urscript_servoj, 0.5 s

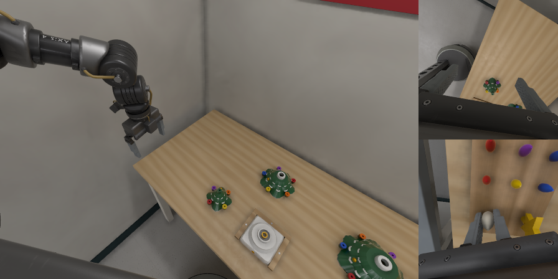R joints 43 71 -123 44 -13 31 -76, 220 -792 33, 0 0 -100, 19 98 0, 21. L joints 114 38 -127 110 -64 11 49, 501 300 338, 0 0 -100, 94 -34 0, 110. Torso joints 938. Base. Camera 127 15 813, 66 13 -74, 19 -98 0
servoj([0.7464, 1.2438, -2.1456, 0.7679, -0.2250, 0.5472, -1.3177]) # right
rq_move(207) # right
servoj([1.9955, 0.6563, -2.2090, 1.9182, -1.1129, 0.1928, 0.8495]) # left
rq_move(0) # left
set_torso([0.938])
set_base([0.000, 0.000, 0.0000])

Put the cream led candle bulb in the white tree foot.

servoj([0.8495, 1.3054, -2.1736, 0.8628, -0.2975, 0.5054, -1.3764]) # right
rq_move(212) # right
servoj([1.9953, 0.6575, -2.2095, 1.9186, -1.1126, 0.1921, 0.8485]) # left
set_base([0.000, 0.000, -0.0003])
